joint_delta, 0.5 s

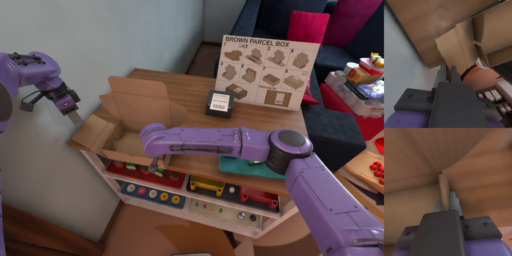R joints 80 5 87 87 -97 -109 133, 538 58 823, 53 -13 -84, -25 -97 -1, 14. L joints 129 7 -20 65 37 -81 -48, 593 403 915, -4 -5 -100, -73 -68 7, 14. Torso joints 665. Base. Head -2 48. Camera 128 -3 1380, 67 -3 -74, -4 -100 0

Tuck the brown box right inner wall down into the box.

R499497495498491500506497 L444503464484556546766491 B500500500 E499500
